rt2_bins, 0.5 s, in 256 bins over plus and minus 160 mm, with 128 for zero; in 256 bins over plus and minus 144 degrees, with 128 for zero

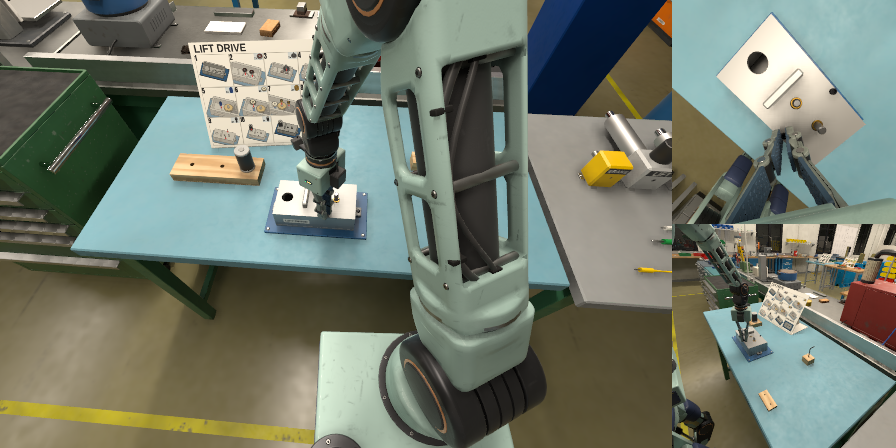R 419 178 87, -1 0 -100, 85 -53 0, 8. Base. Camera -11 137 693, 54 2 -84, 3 -100 0

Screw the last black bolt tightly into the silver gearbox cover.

0 128 128 128 128 128 127 212 128 128 128
